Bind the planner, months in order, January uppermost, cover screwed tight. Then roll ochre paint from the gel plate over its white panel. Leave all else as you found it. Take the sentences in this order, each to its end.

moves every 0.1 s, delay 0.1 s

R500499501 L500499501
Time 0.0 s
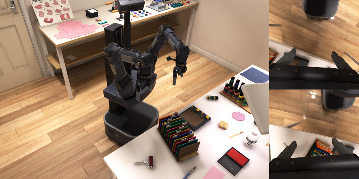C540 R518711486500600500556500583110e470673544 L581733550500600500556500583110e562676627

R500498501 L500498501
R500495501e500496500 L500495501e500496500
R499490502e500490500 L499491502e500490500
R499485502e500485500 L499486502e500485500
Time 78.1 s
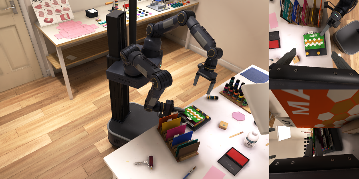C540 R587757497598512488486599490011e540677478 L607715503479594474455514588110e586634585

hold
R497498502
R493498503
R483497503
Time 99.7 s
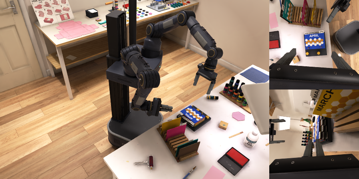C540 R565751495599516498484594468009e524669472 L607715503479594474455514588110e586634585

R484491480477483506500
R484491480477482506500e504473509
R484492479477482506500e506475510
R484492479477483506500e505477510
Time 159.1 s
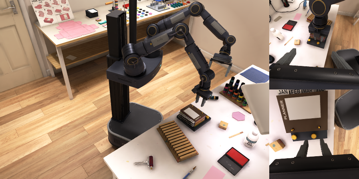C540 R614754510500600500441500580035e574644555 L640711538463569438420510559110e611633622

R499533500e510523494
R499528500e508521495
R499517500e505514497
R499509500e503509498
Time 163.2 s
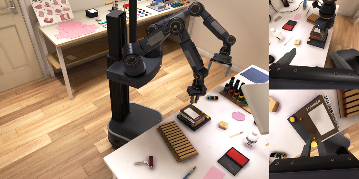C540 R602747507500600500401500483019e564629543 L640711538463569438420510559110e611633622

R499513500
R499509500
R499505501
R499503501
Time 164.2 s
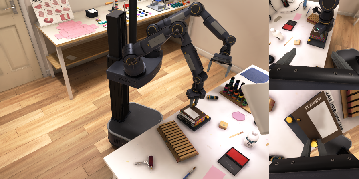C540 R602753507500600500401500483019e567633541 L640711538463569438420510559110e611633622

R499501500500525500500
R499501501500537501500
R499501500500546500500
R499500501500550500500
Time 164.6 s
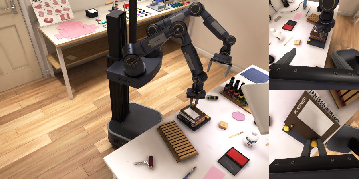C540 R602754507500600500402500522019e568634543 L640711538463569438420510559110e611633622

R499501501500551500500
R499501501500550500500
R499501501500551500500
R499501501500551501500
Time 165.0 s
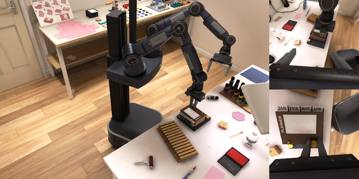C540 R602754507501600500442500581019e570637549 L640711538463569438420510559110e611633622

R499501501500550500500
R498501501500550500500
R498501501500551500500
R499501501500550500500
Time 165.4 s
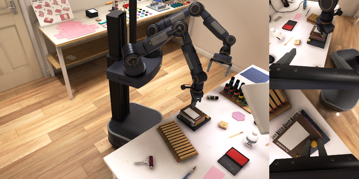C540 R602754507500600500509500600019e572641555 L640711538463569438420510559110e611633622

R499501501501551500500
R499501501501551500500
R499501501500551500500
R499500501500551500500
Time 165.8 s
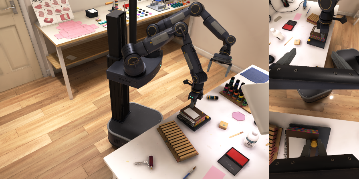C540 R602754507500600500572500569019e574644560 L640711538463569438420510559110e611633622

R499500501500550500500
R499501501500551500500
R499501501500551500500
R499501501500550500500
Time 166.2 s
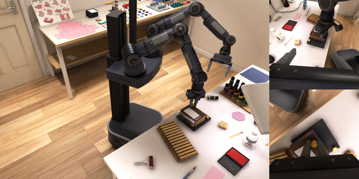C540 R602754507500600500600500505019e575648564 L640711538463569438420510559110e611633622

R499501501500551500500
R499501501500551500500
R499500501500550500500
R499501501500550500500
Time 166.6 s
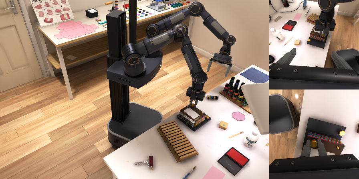C540 R602754507500600500579500438019e576652567 L640711538463569438420510559110e611633622

R499501501500551500500
R500501501500551500500
R500501501500550500500
R500501500500551500500
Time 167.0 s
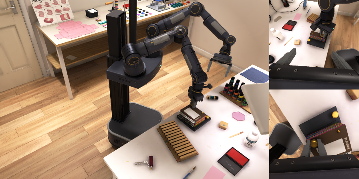C540 R602754507500600500519500402019e576655569 L640711538463569438420510559110e611633622

R500501500500547500511
R500500500500541500500
R500500500500529500500
R500500500500514500500
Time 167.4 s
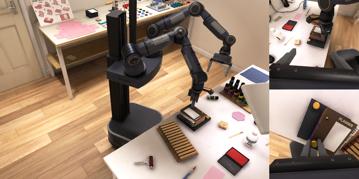C540 R602754507500600500458500409019e577657571 L640711538463569438420510559110e611634622

hold
R498500500500500500500
hold
hold
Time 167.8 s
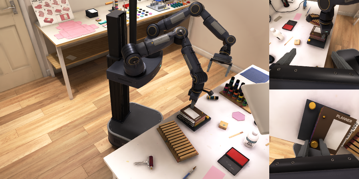C540 R602754507500600500451500413030e577658571 L640711538463569438420510559110e611634622

hold
R499499500500487500500e501503500
R499499500500471500500
R499499500500455500500
R499499500500444499500e499490491
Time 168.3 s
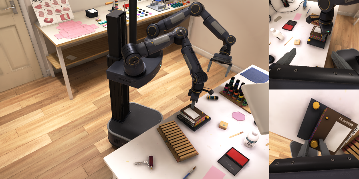C540 R602754507500600500468500405030e577658571 L640711538463569438420510559110e611633622

R499499500500438499500
R499500500500438500500
R499499500500438500500e498487487
R499499500500439500500
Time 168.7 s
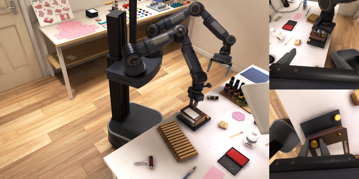C540 R602754507500600500549500413030e576652567 L640711538463569438420510559110e611633622

R499499500500437500500e497488487
R499499500500438500500
R499499500500438500500
R499499500500438500500e496487483
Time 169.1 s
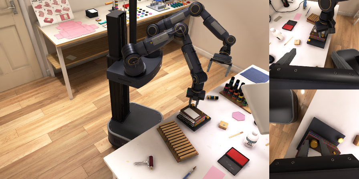C540 R602754507500600500598500481030e574646562 L640711538463569438420510559110e611634622

R499499500500437500500
R499499500500439500500
R499499500500438500500e495489480
R499500500500438500500
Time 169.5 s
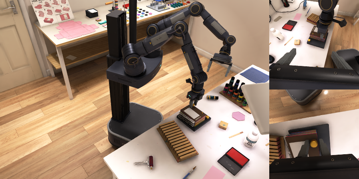C540 R602754507500600500577500564030e572640554 L640711538463569438420510559110e611633622

R499500501500438500500
R499499500500439500500e493491478
R499499500500438500500
R499499500500438500500
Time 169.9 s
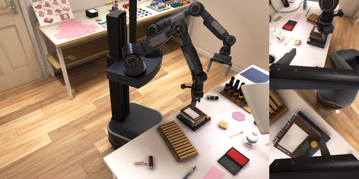C540 R602754507500600500500500600030e569635546 L640711538463569438420510559110e611633622

R499499500500438500500e492494477
R499499500500438500500
R499499501500439500500
R499499501500440500469e492497478
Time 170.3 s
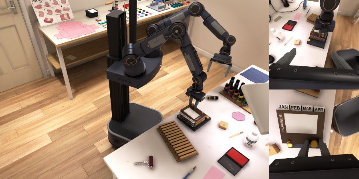C540 R602754507500600500423500564030e565632536 L640711538463569438420510559110e611634622

R499499501500449500500
R499499500500461500500
R499499500500478500500
hold
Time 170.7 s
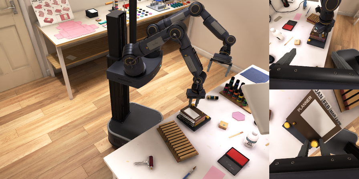C540 R602754507500600500400500497030e562631528 L640711538463569438420510559110e611633622

hold
hold
hold
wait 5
R499500501500512500500
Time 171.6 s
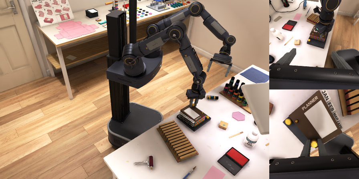C540 R602754507500600500401500490020e562631528 L640711538463569438420510559110e611633622

R499500501500527500500e506502511
R499500501500543500500
R499500501500552500500
R499500501500557500500e510506523
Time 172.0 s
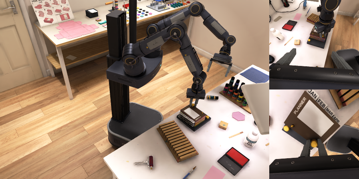C540 R602754507500600500403500523020e563631531 L640711538463569438420510559110e611633622

R499500501500559500500
R499500501500558500500
R499500501500558500500e510509523
R499500501500559500500
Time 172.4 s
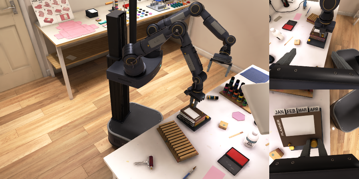C540 R602754507500600500450500587020e567633540 L640711538463569438420510559110e611633622

R499500501500557500500
R499500501500558500500e509513522
R499500501500559500500
R499500501500558500500
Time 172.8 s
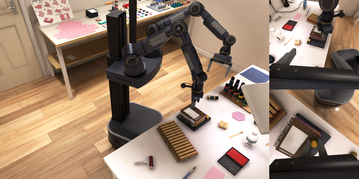C540 R602754507500600500531500595020e570637549 L640711538463569438420510559110e611633622

R499500501500558500500
R499500501500559500500e508517520
R499500501500560500500
R499500501500558500500
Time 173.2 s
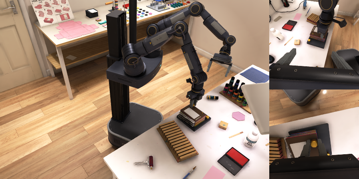C540 R602754507500600500591500542020e573642557 L640711538463569438420510559110e611633622

R499500501500558500500e506517515
R499500501500558500500
R499500501500560500500
R499500501500559500500e504516511
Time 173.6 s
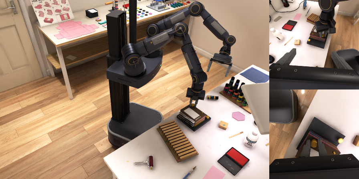C540 R602754507500600500592500462020e575648564 L640711538463569438420510559110e611633622

R499500501500557500500
R499500501500558500500e504517509
R499500501501557500510
R499500501500548500500e503513506
